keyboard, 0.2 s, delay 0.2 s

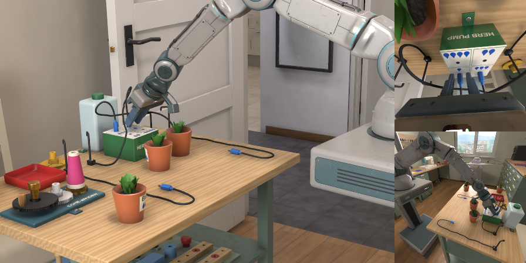R -198 496 1833, -51 77 38, -59 1 -80, 27. Base. Camera 589, -1 28 96, 100 3 0

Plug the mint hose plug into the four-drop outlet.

> d22 r18 s30 i7 q10 l4
